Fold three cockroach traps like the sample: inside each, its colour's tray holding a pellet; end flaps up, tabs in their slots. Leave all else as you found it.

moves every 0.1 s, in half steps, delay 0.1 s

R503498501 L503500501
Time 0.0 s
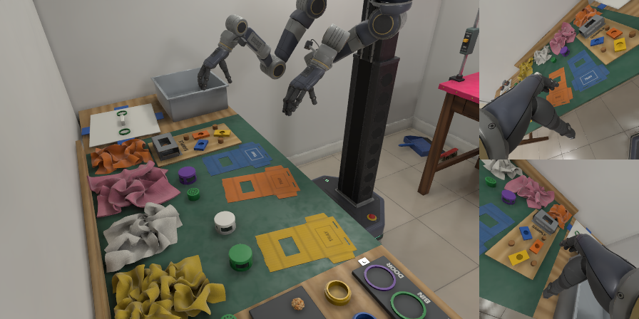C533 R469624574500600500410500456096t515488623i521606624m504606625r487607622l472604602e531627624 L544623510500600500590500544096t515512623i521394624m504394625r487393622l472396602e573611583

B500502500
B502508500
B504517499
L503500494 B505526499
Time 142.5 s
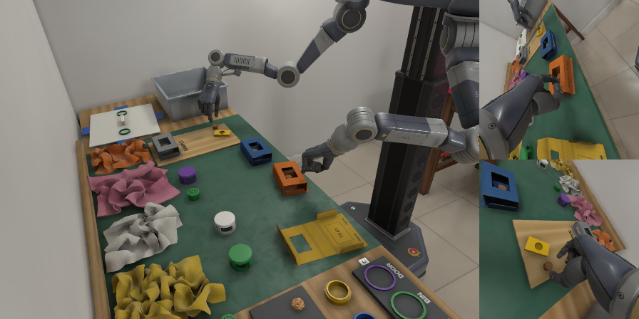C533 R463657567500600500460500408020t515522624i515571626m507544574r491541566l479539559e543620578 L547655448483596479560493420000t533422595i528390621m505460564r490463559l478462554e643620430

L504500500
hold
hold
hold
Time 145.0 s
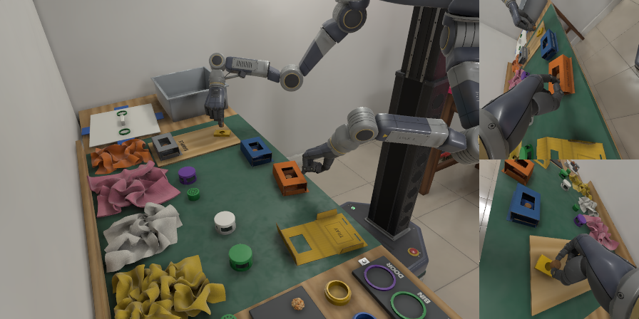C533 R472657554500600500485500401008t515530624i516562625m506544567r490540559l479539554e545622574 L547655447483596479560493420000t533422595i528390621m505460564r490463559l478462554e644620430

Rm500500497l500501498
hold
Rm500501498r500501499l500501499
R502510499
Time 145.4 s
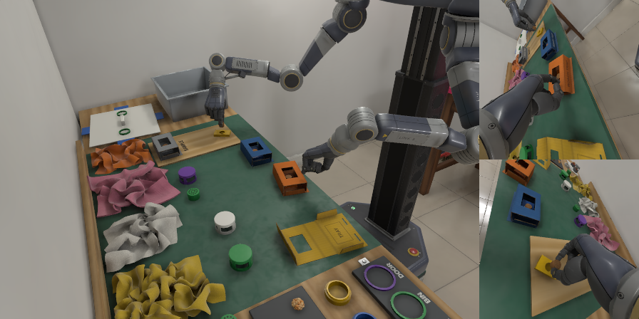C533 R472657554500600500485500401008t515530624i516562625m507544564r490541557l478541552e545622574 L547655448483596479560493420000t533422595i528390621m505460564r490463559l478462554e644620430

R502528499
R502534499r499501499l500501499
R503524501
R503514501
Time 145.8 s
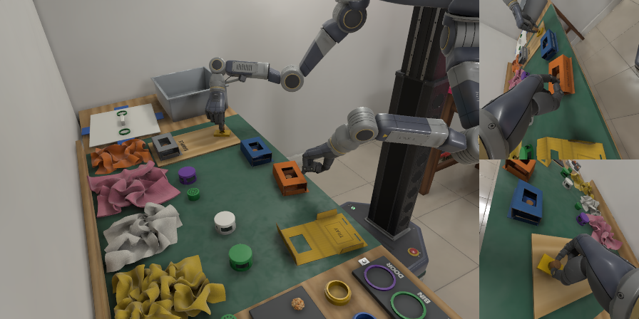C533 R472662553501600500485500401008t515530624i516562625m507545563r490542556l478541551e546623574 L547655448483596479560493420000t533422595i528390621m505460564r490463559l478462554e644620430

R503510501
R502506499t501506498i501494498
R502502499t501500500i500499500
Rt500498500i500502500
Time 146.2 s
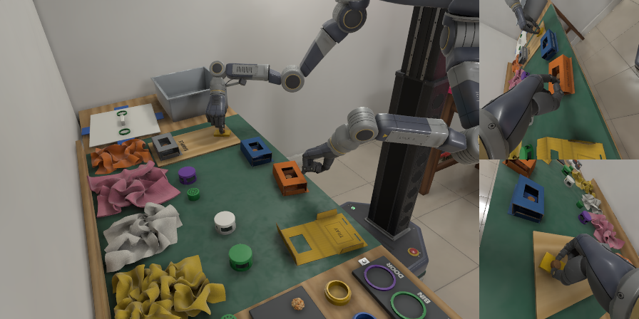C533 R472665553500600500485500401008t515530624i516562625m507545563r489542556l478542551e547623574 L547655448483596479560493420000t533422595i528390621m505460564r490463559l478462554e644620430

Rt500498500i500503500
Rt500497500i500504500
Rt500493500i500509500m500499503r500499502l501499502
Rt499488500i499517500m500499506r501497503l500499503
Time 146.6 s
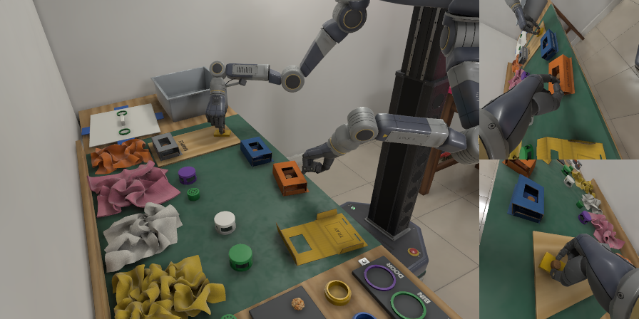C533 R472665553500600500485500401013t516527624i516564625m507545563r489542556l478542551e547623574 L547655448483596479560493420000t533422595i528390621m505460564r490463559l478462554e644620430

Ri499516500r501498506l501498505
Ri499507500m500500506r500499504l500499503
Rt500497500m500500506r500500503l501498504
Rr500500502
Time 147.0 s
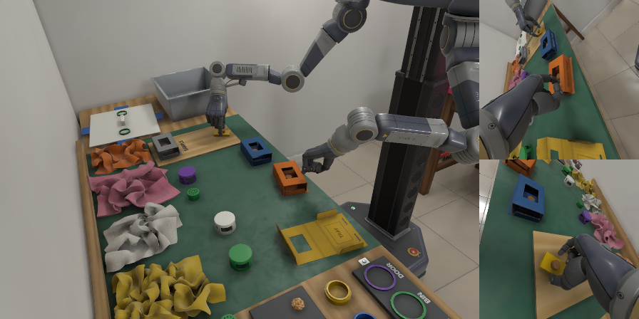C533 R472665553500600500485500401031t514516624i515581625m507544569r490540561l478540555e547623574 L547655448483596479560493420000t533422595i528390621m505460564r490463559l478462554e644620430

Rr500500502l501499503
Rr500500502
Rr500500502l500500502
Rr500500502
Rr500500502
hold
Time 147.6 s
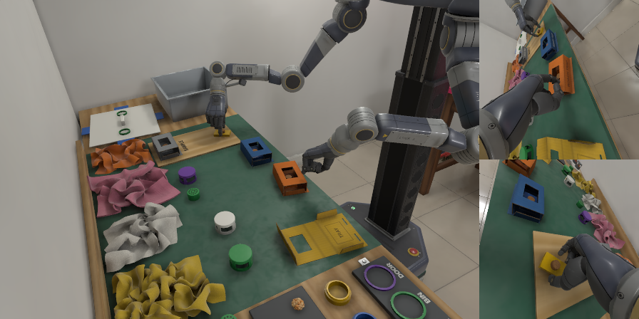C533 R472665553500600500485500401032t515515624i515579625m507544574r490540565l478539559e547623574 L547655448483596479560493420000t533422595i528390621m505460564r490463559l478462554e644620430

hold
R503504501
R502512499
R502514499t500505500i500495500
R502508499
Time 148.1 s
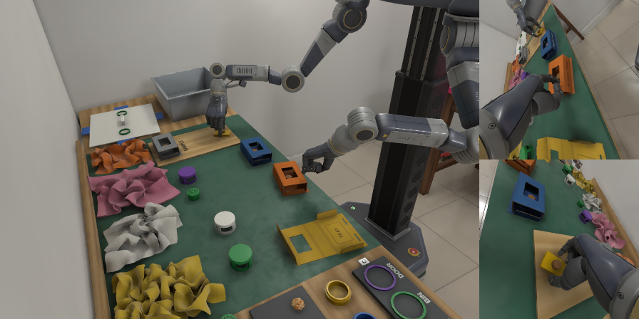C533 R472667553500600500485500401032t515515624i515579625m507544574r490540566l478539560e547623574 L547655448483596479560493420000t533422595i528390621m505460564r490463559l478462554e644620430

R503502501t500505500i500495500
Rt500504500i500496500
Rt500504500i500496500
Rt500504500i500495500
Rt500502500i500498500
Rt501506499i501493499m500500499r500501498l500501499
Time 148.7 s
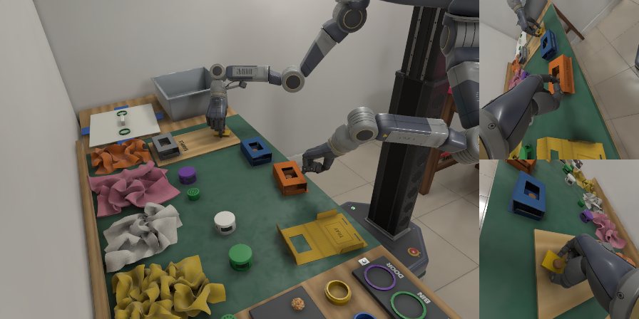C533 R472667553500600500485500401023t515521625i515573626m507544574r490540566l478539560e547623574 L547655448483596479560493420000t533422595i528390621m505460564r490463559l478462554e644620430

Rt501511498i502488498m500500497r500500497l501500497
Rt501512497i502487497l501501497
Rt501513497i502486497m500500497r500500497
Rt501513497m500500497r500500497l501500498
Rm500500497l500500498
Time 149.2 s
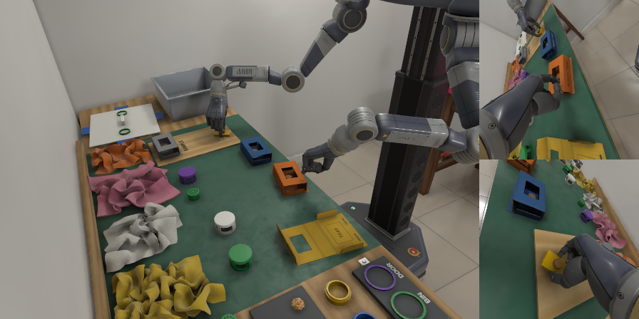C533 R472668553500600500485500401021t515522624i516572625m507544570r490540562l479540556e547623574 L547655448483596479560493420000t533422595i528390621m505460564r490463559l478462554e644620430

Rm500500497r500500497l500500498
R503492501
R503480501m500500497r500501497l500501498
R502460499498504501500
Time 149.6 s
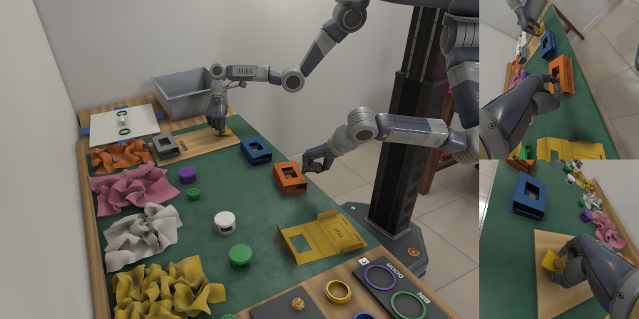C533 R472667553500600500485500401021t515522624i516572625m507544567r490540559l479540554e547623574 L547655448483596479560493420000t533422595i528390621m505460564r490463559l478462554e644620430

R502442496498514501500
R517442478500524500500i501487497m500501498r499501498l500501498
R541456448500530500500
R557474423500534500500
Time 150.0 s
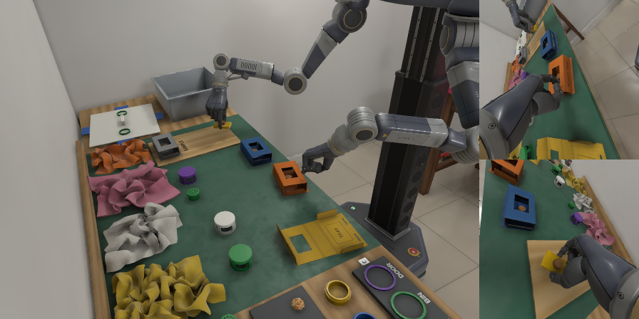C533 R474656550500600500472500404021t515522624i515572625m507544564r490541557l478541552e549625572 L547655448483596479560493420000t533422595i528390621m505460564r490463559l478462554e644620430

R565488413500536500500m500501499r500502499
R566496410500538500500
R564498411500538500500
R565498413499536498500
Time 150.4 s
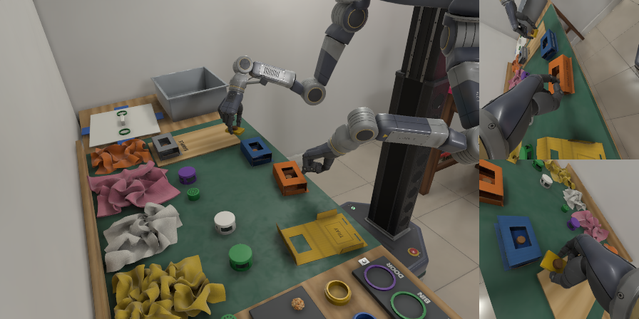C533 R488654530499600500447500415022t515522624i515572625m507545563r490543556l478542551e565635565 L547655447483596479560493420000t533422595i528390621m505460564r490463559l478462554e644620430

R565500413499536498500
R564500411500536500500
R566498410498536501500
R567498412497536499500
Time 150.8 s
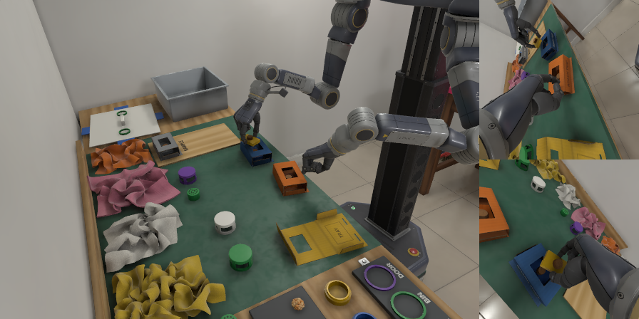C533 R501654511500600500426500433022t515522624i515572625m507546563r490543556l478542551e577639563 L547655447483596479560493420000t533422595i528390621m505460564r490463559l478462554e644620430

R565500413499536498500
R562498412500538500500
R562498412500538500500
R558498422500534500500
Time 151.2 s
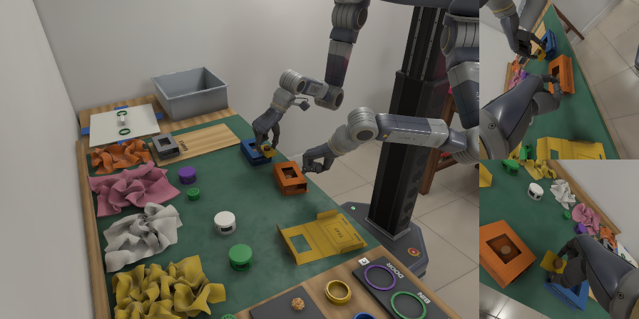C533 R515653491500600500410500456022t515522624i515572625m507546563r490543556l478542551e581639559 L547655447483596479560493420000t533422595i528390621m505460564r490463559l478462554e643620430

R547498438500528500500
R532498460499518498500
R514498485497508499500
hold
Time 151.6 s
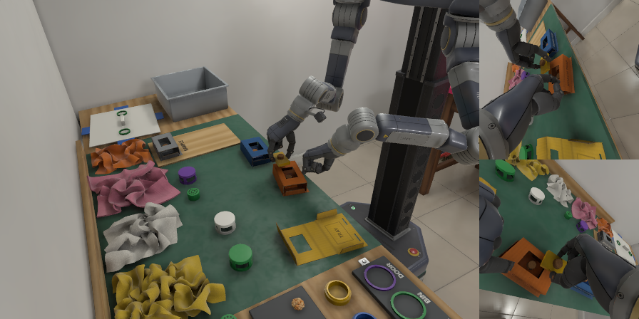C533 R524653478500600500404500472022t515522624i515572625m507546563r490543556l478542551e579637551 L547655447483596479560493420000t533422595i528390621m505460564r490463559l478462554e644620430

R500500504500500500500
hold
B500502500
B501510500
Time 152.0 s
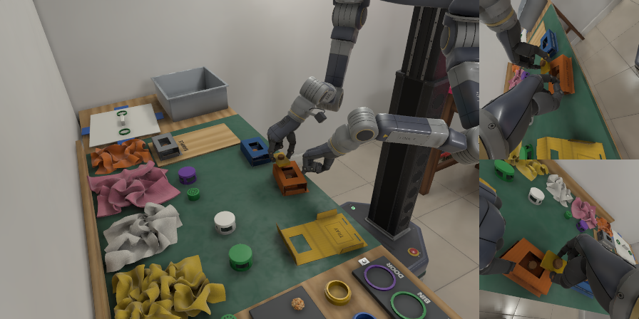C533 R524653478500600500404500472022t515522624i515572625m507546563r490543556l478542551e579637551 L547655447483596479560493420000t533422595i528390621m505460564r490463559l478462554e644620430

B502521500
L504500495500500500500 B503531501
B504540501
L504500495 B505549501
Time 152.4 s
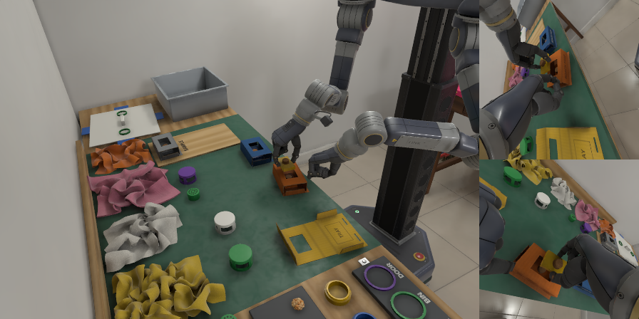C533 R528653470500600499404500472022t515522624i515572625m507546563r490543556l478542551e583637543 L552655438483596479560493420000t533422595i528390621m505460564r490463559l478462554e647620422

B505555501
B505558501
B506560501
B506561501
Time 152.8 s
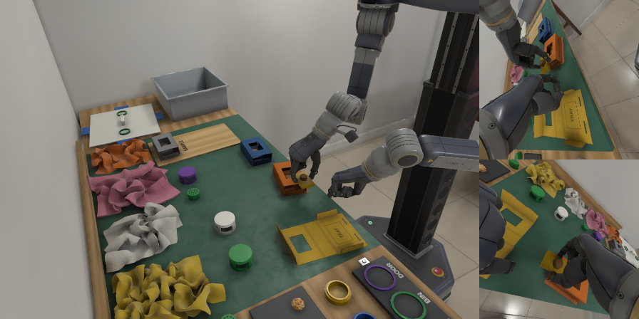C533 R539653446500600500404500472022t515522624i515572625m507546563r490543556l478542551e593637522 L563655415483596479560493420000t533422595i528390621m505460564r490463559l478462554e657620401

B506560501
B505556500
B505551500
B504543501
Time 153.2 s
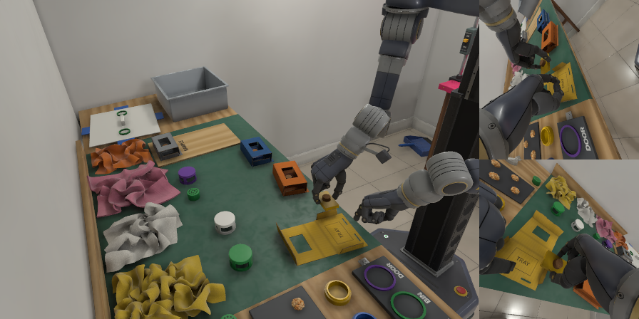C533 R551653422500600500404500472022t515522624i515572625m507546563r490543556l478542551e604637498 L574656391483596479560493420000t533422595i528390621m505460564r490463559l478462554e669620377

B503535501
B502525501
B502515500
hold
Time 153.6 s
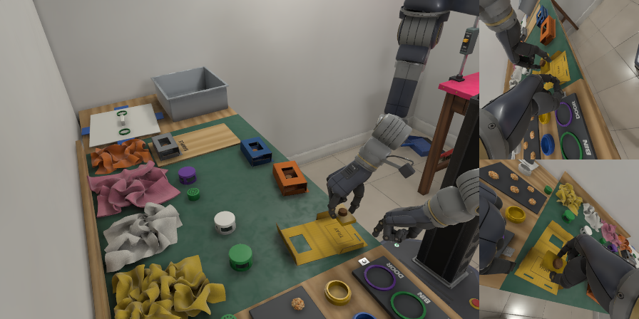C533 R557653409500600500404500471022t515522624i515572625m507546563r490543556l478542551e612637483 L581655378483596479560493421000t533422595i528390621m505460564r490463559l478462554e676620363

hold
hold
hold
hold
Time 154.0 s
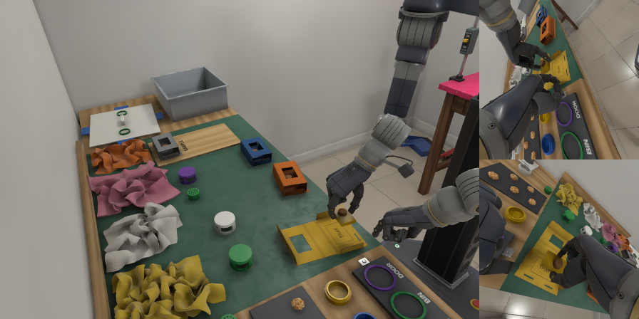C533 R557653410500600500404500472022t515522624i515572625m507546563r490543556l478542551e612637482 L580655379483596479560493421000t533422595i528390621m505460564r490463559l478462554e677620361

hold
hold
hold
hold
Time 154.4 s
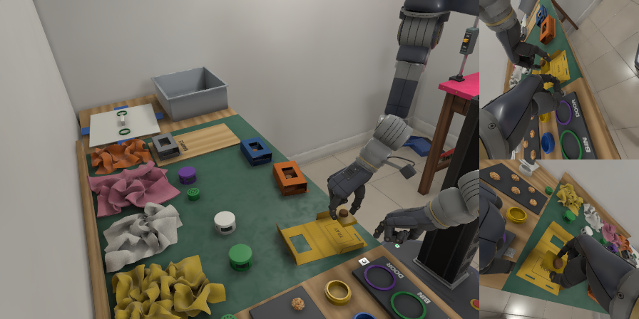C533 R557653409500600500404500471022t515522624i515572625m507546563r490543556l478542551e612637482 L580655378483596479560493421000t533422595i528390621m505460564r490463559l478462554e677620361

R499522505
R497546506
R495556507500502500500
R495552507
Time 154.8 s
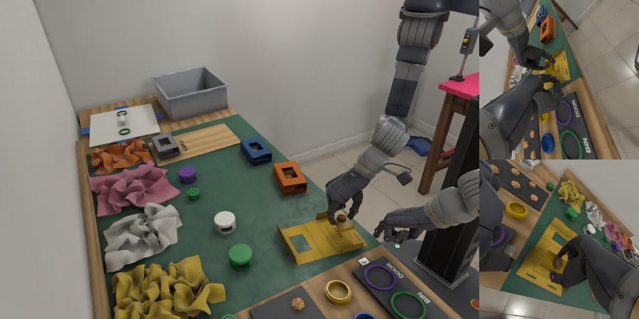C533 R556660410500600500404500472022t515522624i515572625m507546563r490543556l478542551e613637484 L580655378483596479560493421000t533422595i528390621m505460564r490463559l478462554e677620361

R499540505
R500526504
R502516503
R501508502t501510498i501490498
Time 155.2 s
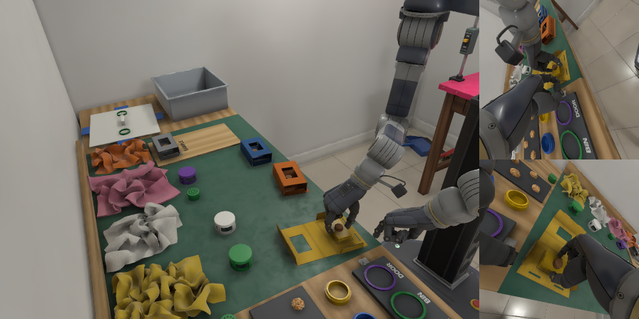C533 R556668411500600500404500472022t515522624i515572625m507546563r490543556l478542551e615639487 L580655378483596479560493421000t533422595i528390621m505460564r490463559l478462554e677620361

Rt500503500i500497500
R501500502t500499500i500501500
Rt500498500i500502500
Rt500497500i500503500
Rt500496500i500504500
Rt500495500i500506500m500499505r500498504l500500503
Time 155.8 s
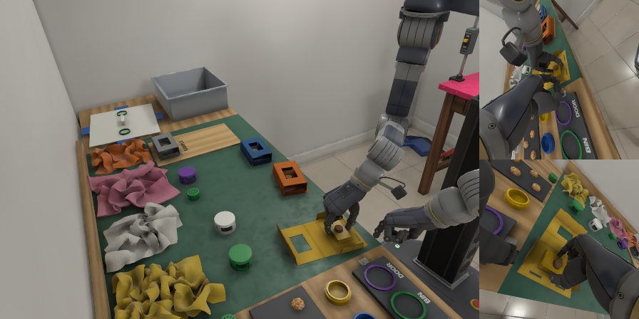C533 R556669411500600500404500472026t515519624i515574625m507546563r490543556l478542551e615639487 L580655378483596479560493421000t533422595i528390621m505460564r490463559l478462554e677620361

Ri500506500m500498507l500499503
Rm500498507r500498507l501498506
Ri500501500m500500506r500500504
Ri500499500m500500504r500500504l500500503
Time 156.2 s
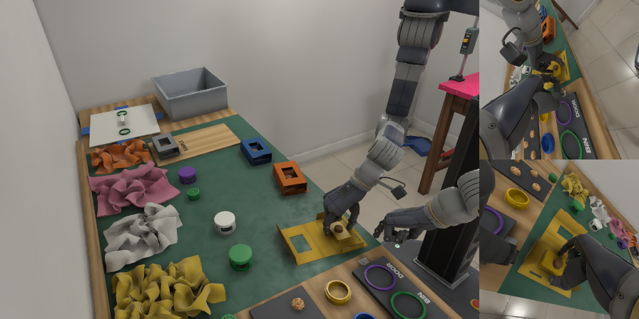C533 R556669411500600500404500472032t515515624i515580625m507544569r490541560l478540555e615639487 L580655378483596479560493421000t533422595i528390621m505460564r490463559l478462554e677620361

Rm500500503r500500502l500500502
R501496502r500500502l500500502
R501484502r500500502
R501468502t500504500i500496500r500499502 L499500505
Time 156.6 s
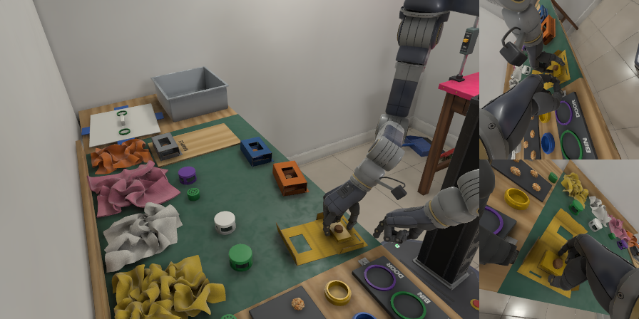C533 R556669411500600500404500472032t515514624i515579625m507543574r490541564l478540558e615639487 L580655378483596479560493421000t533422595i528390621m505460564r490463559l478462554e677620361

R494452501499500498500t500512500i500488500 L485508518500500496500
R481444499501500497500i500488500 L473518532498502492500
R448460498502500496500t500507500i500493500 L465522539497504490500
R418482495501500495500t501504499i501495499r500500499 L467520538499502491500
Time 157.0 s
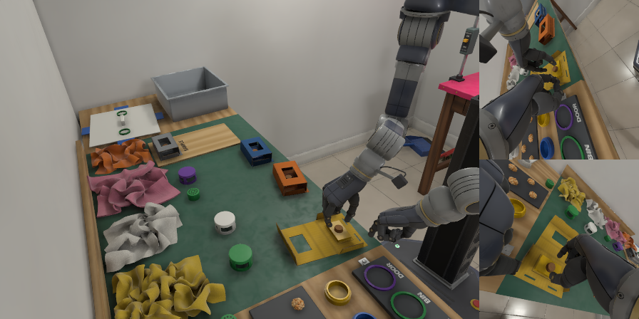C533 R554660410501600500404501472019t515523624i515570625m507543574r490540566l478540559e612637483 L577657382486597479560491420000t533422595i528390621m505460564r490463559l478462554e672619361

R405494493501500495500t500501500i500497500r500501500l500499500 L479512524500500496500
R404496491501500495500i500498500
R407496492500500496500t500504499i500494499m500500499r500500499l501500499
R410496493501500497500t500501500i500499500m500500501r500499500l501500500
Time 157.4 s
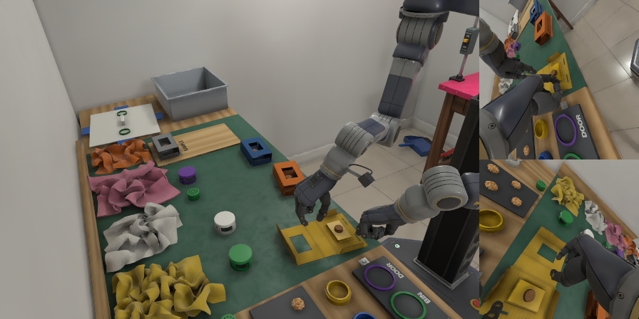C533 R534658409506600502404506472014t515526624i515566625m507543574r490541566l478539559e601631475 L572661387490597478559488420000t533422595i528390621m505460564r490463559l478462554e665618362

R418498495501502497500t500505499i500495499m499500500r500500499
R434500495t500500501i500502501m499500501r500500501l500500501
R464500498500500500500t500502500i500498500r499500500
Rt500499501i500503501r500500501
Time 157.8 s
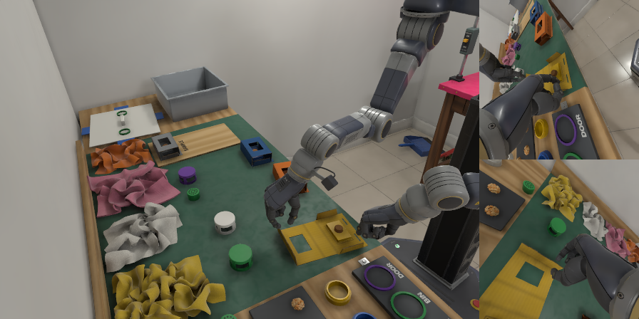C533 R517657407509600502404509473008t515530624i515562625m506543574r490540566l479539559e591621469 L573661387490597478559488420000t533422595i528390621m505460564r490463559l478462554e665618362

hold
hold
hold
hold
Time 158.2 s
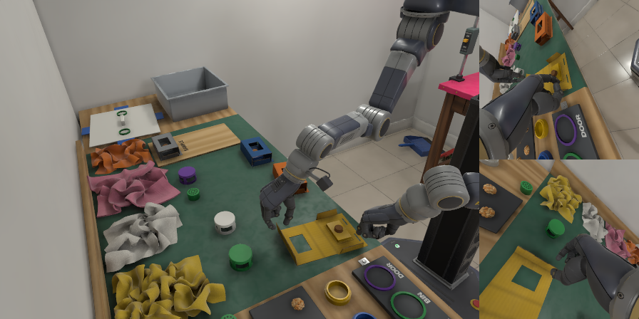C533 R515657407508600503404509473011t515529625i516565626m506543574r490540566l479539560e590621469 L573660387490597478559488420000t533422595i528390621m505460564r490463559l478462554e666618362

L499498503
R499498503 L499498503
hold
hold
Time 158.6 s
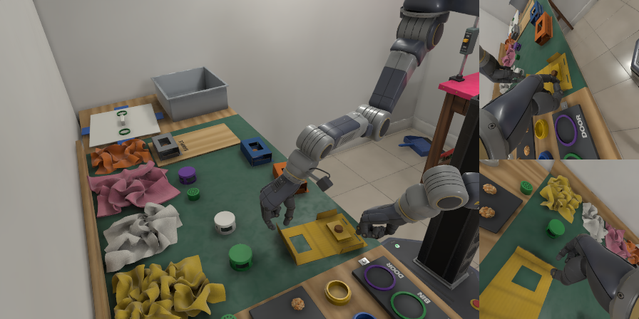C533 R515657407508600503404509473011t515529625i516565626m506543574r490540566l479539560e590621469 L573660387490597478559488420000t533422595i528390621m505460564r490463559l478462554e665618362

hold
R503516501 L503522501
R506532499t500502500i500498500 L505544501
R513538502498498504500t500506499i500494499m500500499r500500499l500500499 L505544501
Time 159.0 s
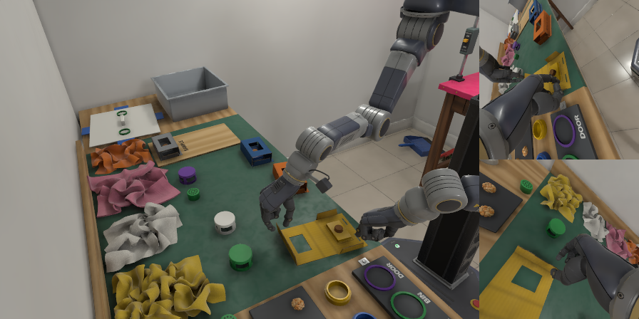C533 R515660407508600503404509473011t515529625i516565626m506543574r490540566l479539560e590621469 L573664387490597478559488420000t533422595i528390621m505460564r490463559l478462554e666619363

R515534505497498506500t500504500i500496500m501500500l501500500 L504532500
R510528506498500501500t500504499i500496499l500500499 L503522498
R503518501501500495500t500502500i500498500m500500501l500500501 L505522497
R498510501t500504500i501495500
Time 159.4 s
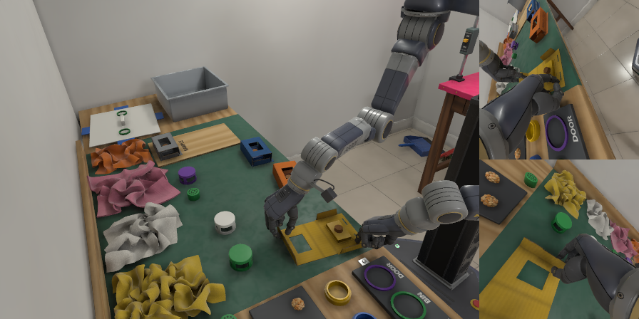C533 R518667407507600502404507472003t515534624i516560625m507543574r490540566l479539559e593624471 L573669386488597480559490420000t533422595i528389621m505460564r490463559l478462554e667621365

Ri500497500 Li502502501
Rt499504500i500495500 Li502503501
Rt500504500i499500500 Li502504502
Rt500504500i500501500
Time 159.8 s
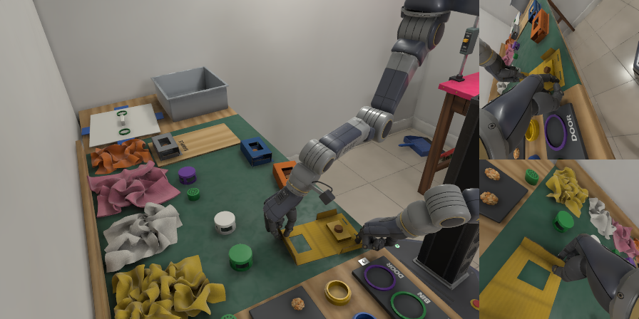C533 R517667407508600502404509472000t515538624i516556626m506543575r490540566l479539560e592623471 L573669386488597481559492419000t533422595i528388620m505460564r490463559l478462554e668622365

R501496502499500503500t500504500i500501500 Li501505502
R506478503496500516500t500502500i500498500
R515458505490500534500t500503498i501493498m500500499l500500499
R529440511484500549500t501508497i502488496m500500497r500500497l501500497 Li501505502
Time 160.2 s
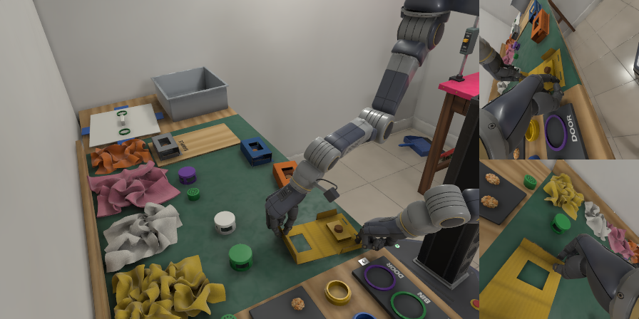C533 R518664407499600500404499472000t515541624i516557626m506543575r490540566l479539560e594625472 L573669386488598482559492419000t533422595i529389621m505460564r490463559l478462554e668622365

R546430515482500557500t501512496i502486495
R562430519482500560500t501512496i502488496m500500497r500500497 Li501506502
R573438522483500561500m500500497r500500497l501500497
R582452526483500561500m500500497
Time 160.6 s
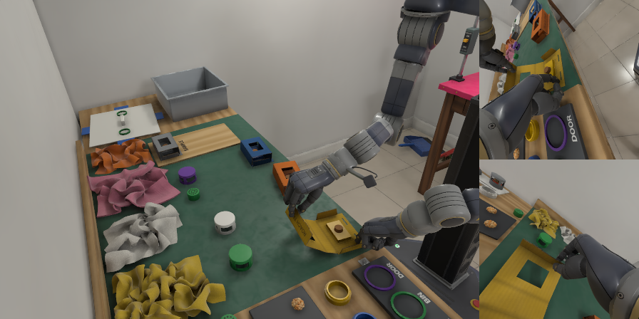C533 R527649410458590488414456475000t515542624i516554625m506544571r490540563l479539557e609637486 L573669386488598482559492420000t533422595i529389621m505460564r490463559l478462554e668622365

R588466527482500560500m500500497r500500497 Li501506502
R588484527482500557500m500500497r500500497l500500498
R587498526483500554500 Li501507503
R578508522486500548500m500500497r500501498l500500498
